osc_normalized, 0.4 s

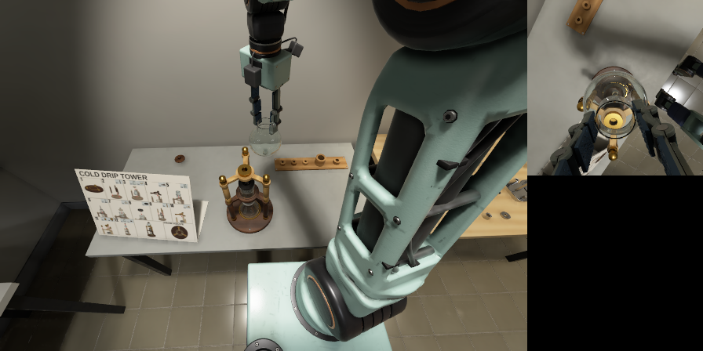R 438 112 1199, 0 -1 -100, -69 -73 1, 46. Base. Camera -8 133 1575, 58 -2 -82, -4 -100 0

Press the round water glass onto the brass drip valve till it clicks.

[-0.203, 0.359, -0.105, -0.003, -0.011, 0.063, 0.48, 0.000, 0.000, 0.000]
